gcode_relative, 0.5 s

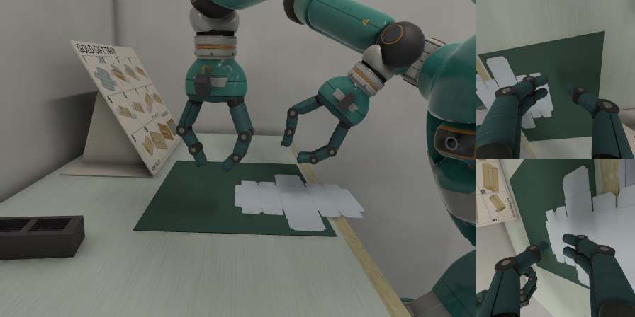R 427 2 89, 63 -14 -77, -75 16 -64, 21, tips 0 -20 145, 12 19 147, -12 19 147. L 567 107 92, -2 -5 -100, 98 -21 -1, 27, tips 0 24 146, 12 -20 147, -12 -20 147. Base. Camera 536 650 234, 0 -97 -25, -100 0 3

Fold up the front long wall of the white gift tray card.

T1 G91 G1 X0.4 Y-0.2 Z-0.2 A0.0 B0.0 C0.0 S22.4
T2 G91 G1 X0.2 Y-0.5 Z-0.4 A-0.1 B0.2 C0.3 S20.6
T2 M100 (thumb) 0.0 -2.5 0.0
T2 M100 (index) 0.0 -1.7 0.8
T2 M100 (middle) 0.0 -1.4 0.2
M100 (base) -21.3 -13.3 2.0
